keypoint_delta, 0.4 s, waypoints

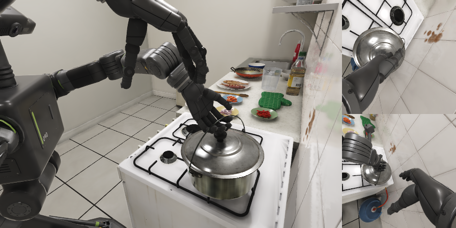R -19 85 303, 0 100 0, 97 0 24, 96, tips 15 -12 123, 21 106 124, 4 106 125, -13 107 122, -28 104 102. L 149 214 403, 75 19 -63, -13 -90 -42, 0, tips 64 -95 80, 23 -81 105, 4 -84 111, -13 -79 106, -31 -69 91. Camera 491, -2 45 89, 100 4 0

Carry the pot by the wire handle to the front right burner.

R499500500501500501501499501 L470490530500500500500500500t501499500i500502500m500500500r500500500l499500500
